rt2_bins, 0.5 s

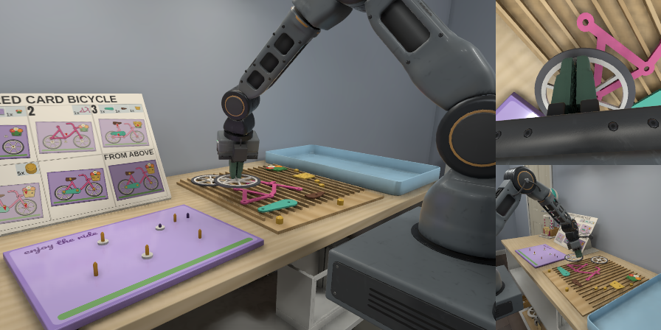R 570 50 79, 28 -15 -95, -50 -87 -1, 3. Base. Camera -81 584 291, 73 -65 -23, -66 -75 2

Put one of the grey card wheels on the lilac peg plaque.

0 64 200 129 129 128 134 255 128 128 128
